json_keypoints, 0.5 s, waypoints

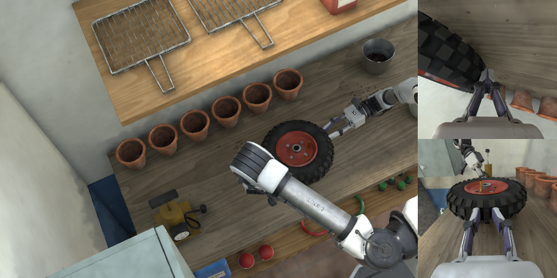R 606 57 99, -7 99 -10, 100 7 0, 30. L 576 336 85, 50 -34 -80, 17 94 -29, 0. Camera -211 632 1750, 52 -9 -85, -40 -91 -15
{"right": {"points": [615.0, -61.5, 110.9, 581.1, 55.6, 98.6, 631.0, 59.3, 98.4]}, "left": {"points": [516.6, 376.0, 181.2, 578.0, 345.0, 82.4, 574.6, 326.2, 88.2]}}

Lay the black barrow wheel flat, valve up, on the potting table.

{"right": {"points": [596.3, 21.8, 125.6, 567.3, 139.9, 112.7, 614.9, 142.0, 112.6]}, "left": {"points": [516.7, 450.1, 196.8, 577.4, 414.3, 99.2, 573.1, 395.8, 105.4]}}
